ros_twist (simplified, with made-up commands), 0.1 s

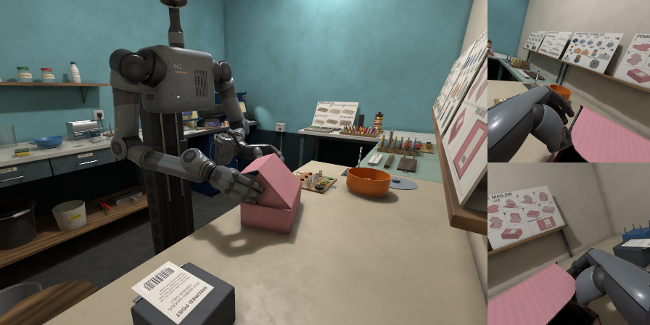R 568 -172 939, 70 55 -46, 69 -69 21, 0, tips 19 41 123, 25 60 126, 6 54 125, -13 49 119. L 513 25 948, 82 -30 -48, -44 -88 -20, 24, tips 19 -27 123, 26 -70 125, 6 -65 125, -14 -59 120. Base. Camera 902 -670 1204, -58 76 -30, 80 61 -1

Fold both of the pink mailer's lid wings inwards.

right_twist: {linear: {x: 0.000, y: 0.000, z: 0.000}, angular: {x: 0.00, y: 0.00, z: 0.00}}
right_gripper: {position: 0.000}
right_thumb: {thumb_x: 0.000, thumb_y: 0.000, thumb_z: 0.000}
right_index: {index_x: 0.000, index_y: 0.000, index_z: 0.000}
right_middle: {middle_x: 0.000, middle_y: 0.000, middle_z: 0.000}
right_ring: {ring_x: 0.000, ring_y: 0.000, ring_z: 0.000}
left_twist: {linear: {x: -0.094, y: 0.040, z: 0.059}, angular: {x: 0.04, y: 0.09, z: -0.03}}
left_gripper: {position: 0.044}
left_thumb: {thumb_x: -0.007, thumb_y: 0.021, thumb_z: 0.001}
left_index: {index_x: -0.001, index_y: 0.030, index_z: 0.003}
left_middle: {middle_x: 0.000, middle_y: 0.000, middle_z: 0.000}
left_ring: {ring_x: -0.005, ring_y: -0.015, ring_z: -0.001}
cmd_vel: {linear: {x: 0.000, y: 0.000}, angular: {z: 0.00}}
